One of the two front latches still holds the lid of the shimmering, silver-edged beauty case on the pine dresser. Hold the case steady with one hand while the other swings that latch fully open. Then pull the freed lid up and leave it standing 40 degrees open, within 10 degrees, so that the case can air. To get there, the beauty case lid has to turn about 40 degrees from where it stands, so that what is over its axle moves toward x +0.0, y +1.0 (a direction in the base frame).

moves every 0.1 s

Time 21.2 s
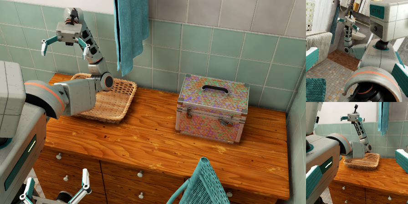C544 R435701384492507599599486509144e418776305 L416690514501507400401486498144e440765563

R500500500500500500497
R501501501 L503502498501499500500
R503502502500500500487 L507504496502498500493
R507505505 L516510491504494500500
R510508508499501501484 L526515485507491500492
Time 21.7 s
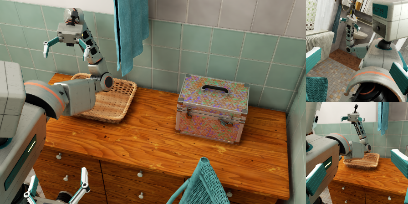C544 R436701384492507599599486509131e418777305 L418691512503509400401486495137e440765563

R515512512499502501500 L536522479510487500500
R519515515499502501479 L544527475512484501491
R524519519499503501500 L549530473513482501500
R527521522498503501474 L552531473514481501491
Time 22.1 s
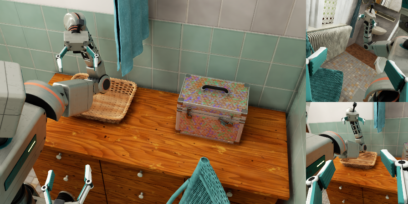C544 R442706389494508600599488507097e418779307 L432700504520522405403488477119e435768564

R529523523498504502500 L554531475514481500500
R529524524498504502474 L554530476514480500490e487498509
R529525524498504502500 L555530478514480500500e489495509
R529525525498504501477e503509515 L556530479513480500489
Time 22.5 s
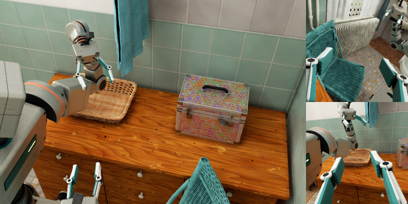C544 R452715397498510599599490503058e418781310 L451711495540538417411493454099e430768568

R528525525498504501500 L557530481513481500500
R527526526498504501485 L558529483513481500487
R526526526498504502500 L559528486513481500500
R526526526498504502496 L559528488512481500484
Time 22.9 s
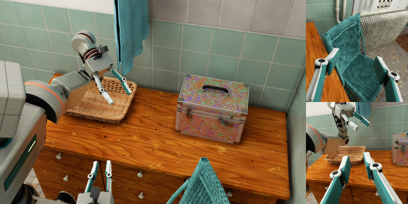C544 R462724406502513599600492499029e419784315 L472721488557550435424502435074e427761572

R522522523 L553524491510483499500
R517518518498503501500 L543518495508486499500
R513514514 L533513498506489499500
R511511512499502501500 L529510499505491499500
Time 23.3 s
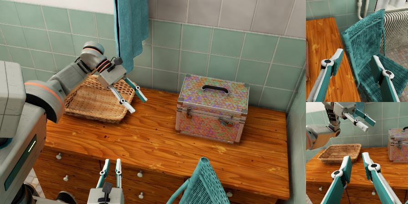C544 R469730413505514599600493496025e420785319 L488729486567557452436510423059e424747577

R511511512499502501500 L527510500504492499485
R510510511 L525509501503493500500
R507509509 L522507502503494500500
R506508509499501500500 L520506502502495500500
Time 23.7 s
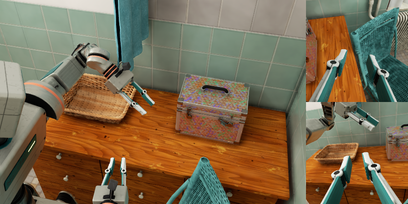C544 R472734417506515599600494495025e421786321 L496732486571559461443514419044e423736579

R507508508499502501500e501504508 L520506502502495500500
R507507508 L519506502503495500500
R506507508 L518505502503495499500
R510511512499502500500 L525508504504493500488
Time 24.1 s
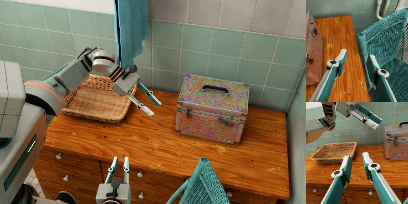C544 R474737420508516598600495493025e421787324 L503734487573560467448517416044e431740575

R514517519499502501500 L539513510505490500500
R518523525498503501500 L552515517507488500484
R521526529498503502500 L558516524507487500500
R520526530498504502500 L558513530506488500500
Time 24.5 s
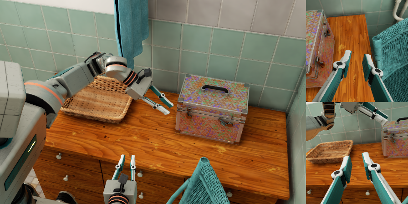C544 R480744428510518598599496491025e422788328 L519739491576562481459523412027e440743569

R519526531498504502500 L555510536505489500500
R519526531498504501500 L552508542504491500500
R519526532498504501500e502506525 L549506547503493500500
R518526532498504501500 L546503551502495499500
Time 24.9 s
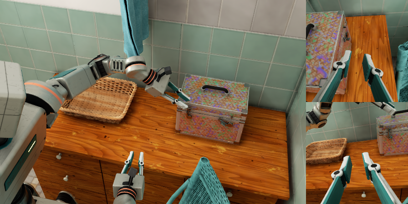C544 R487753439514520597599497487025e423790336 L538742504577564492468527409027e444744567

R517525533498504502500 L542501554501496499500
R516525532 L540500557501496500500
R515523530498503501500 L538501558
R513520526498503501500 L535502557502498501500
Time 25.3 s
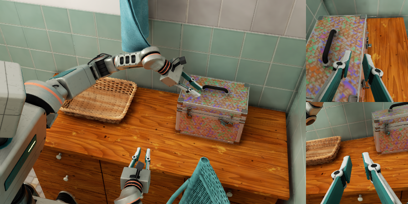C544 R493762450516523596599499483025e424791345 L553743523576565496472528408027e443744567

R510516522499503501500 L531503552504498500500
R507512517499502501500 L525504542504498500500
R505509511 L519504530504498500500
R504505507 L512503519503499500500
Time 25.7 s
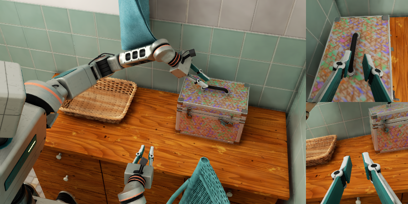C544 R496767457519524595598500481025e425791350 L562745539576566500473531409027e445744565

L506501509
hold
hold
L500500500
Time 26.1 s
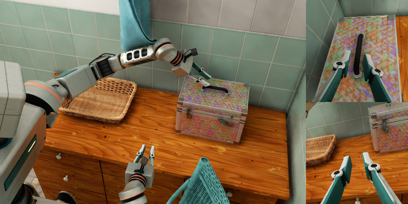C544 R497767458519524595598500481025e425791350 L564745541576565502474533409027e445744565

hold
hold
hold
hold
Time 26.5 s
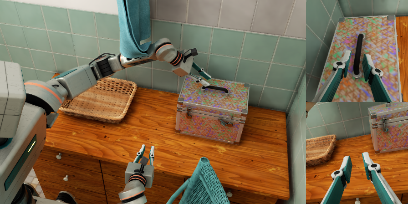C544 R497767458519524595598500481025e425791350 L564745541576565502474533409027e445744565

hold
hold
hold
hold
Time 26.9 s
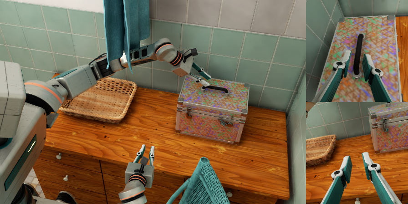C544 R497767458519524595598500481025e425791350 L564745541576565502474533409027e445744565

hold
hold
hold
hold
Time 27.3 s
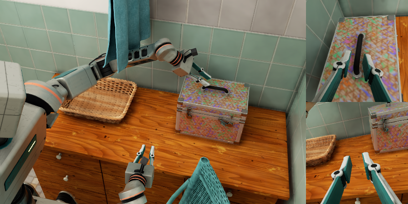C544 R497767458519524595598500481025e425791350 L564745541576565502474533409027e445744565

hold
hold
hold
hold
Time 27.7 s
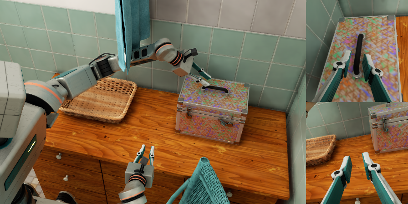C544 R497767458519524595598500481025e425791350 L564745541576565502474533409027e445744565

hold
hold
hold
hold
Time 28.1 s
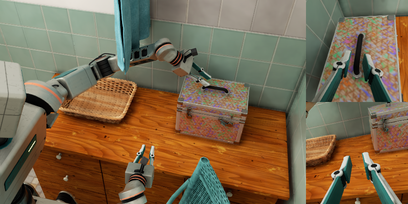C544 R497767458519524595598500481025e425791350 L564745541576565502474533409027e445744565

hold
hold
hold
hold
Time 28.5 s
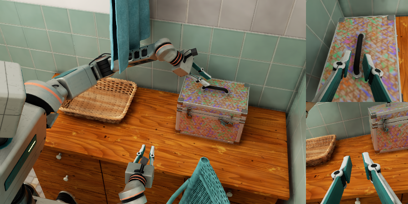C544 R497767458519524595598500481025e425791350 L564745541576565502474533409027e445744565

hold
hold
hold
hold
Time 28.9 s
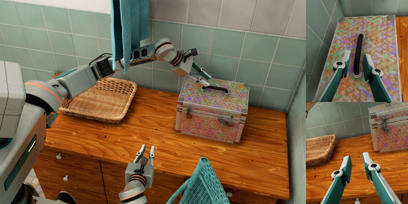C544 R497767458519524595598500481025e425791350 L564745541576565502474533409027e445744565

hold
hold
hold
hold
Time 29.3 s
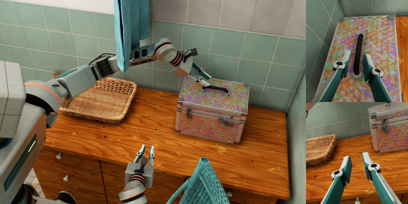C544 R497767458519524595598500481025e425791350 L564745541576565502474533409027e445744565

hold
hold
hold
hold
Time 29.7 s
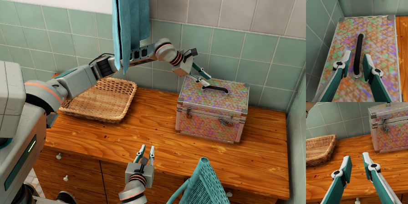C544 R497767458519524595598500481025e425791350 L564745541576565502474533409027e445744565

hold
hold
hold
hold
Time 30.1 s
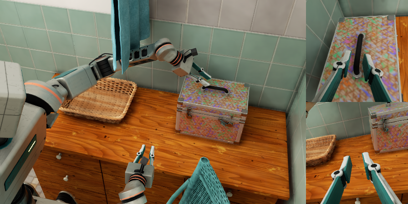C544 R497767458519524595598500481025e425791350 L564745541576565502474533409027e445744565

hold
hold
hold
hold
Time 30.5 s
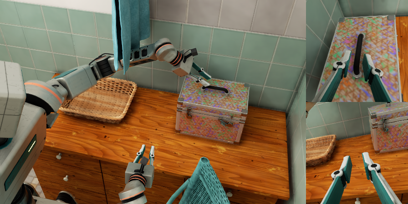C544 R497767458519524595598500481025e425791350 L564745541576565502474533409027e445744565

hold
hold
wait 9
L501501500
L505507501
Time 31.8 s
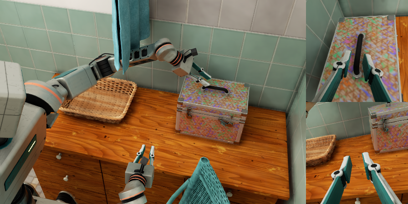C544 R497767458519524595598500481025e425791350 L564745541576565502474533409027e445744565

L510515501
L515525501500499500500
L519529502
L517525502
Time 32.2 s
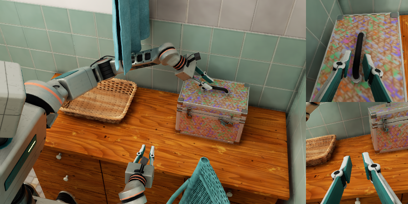C544 R497767458519524595598500481025e425791350 L569752542576565502474533409027e447747563

L512516501
L506508500
hold
hold
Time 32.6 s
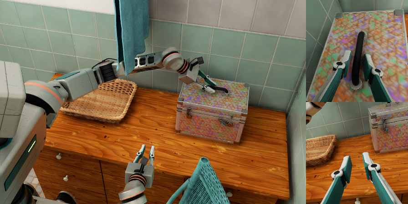C544 R497767458519524595598500481025e425791350 L572756542576565502475533409027e448748562

L500500500500500500474
hold
hold
hold
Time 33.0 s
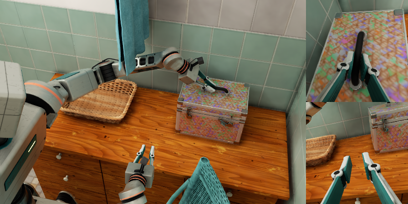C544 R497767458519524595598500481025e425791350 L572756542576565502475533409015e448748562

hold
Re503495490
Re508486478
R500500500e513478469
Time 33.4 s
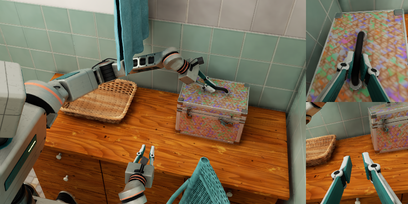C544 R497767458519524595598500480025e426789347 L572756542576565502475533409015e448748562

Re514473467
Re514470468
Re513468470
Re513466473
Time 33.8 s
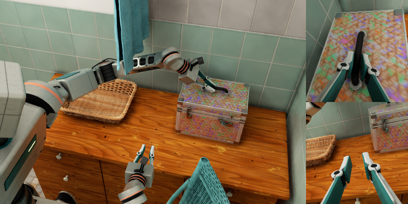C544 R497767458519524595598500480025e431779336 L572756542576565502475533409015e448748562

Re512465476
Re511467481 L500499500
R500501500 L500495500
R500501502501500500500 L500492500
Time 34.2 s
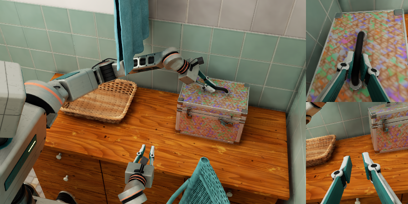C544 R497767458519524595598500480025e435768329 L572756542576565502475533409015e448748562

R501502504 L500488499
R500503507502500500500 L498485496
R501503509502500499500 L494483491
R500504511503500499500 L488482484500500497500
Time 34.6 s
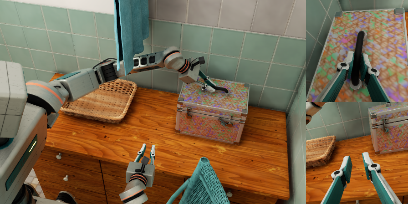C544 R498769460519523596598500480025e435769331 L572756541574567503474533409015e450747561

R501504513504500499500 L478483478500499497500
R501507516504500499500 L468482475499498497500
R502509519505500499500 L458488473
R503509520505501499500 L452491473500499499500
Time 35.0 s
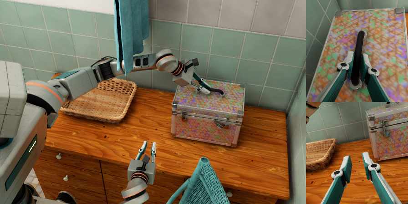C544 R499771466519518597598500481025e434773337 L563752533575566505477533408015e446746564

R502510521506501499500 L447493474500499499500
R502509521506501499500 L448494476500498498500
R502510520505500499500 L453496479
R502508518504500499500 L460498483500499498500
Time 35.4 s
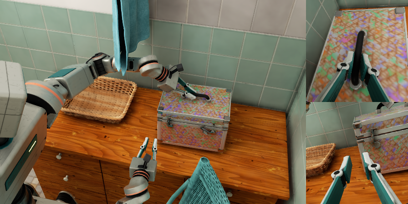C544 R500774473520511597598500480025e433779346 L545752524574567507479533408015e439744570

R502507516504500499500 L468500487
R502506513 L475503490500499498500
R501504511503501500500 L481504492
R500503508 L485503493
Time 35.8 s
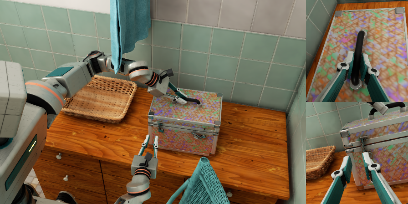C544 R501776478519507598598500481025e431782353 L536755520574567508480532408015e434742573

R500502506502500499500e498502507 L486500494
R500501503e500499503 L487502494
hold
L495500498
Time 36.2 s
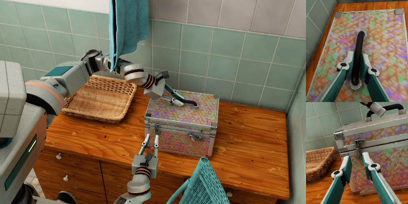C544 R502777480520505598598500480025e431782355 L533756519575566508481533407015e432742574

hold
R499499500
hold
hold
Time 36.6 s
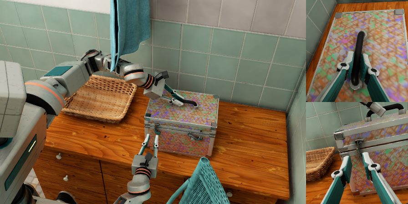C544 R502777480519505598598500480025e431782355 L532756519575566508481533407015e432742574

hold
R499497500
R498497499
hold
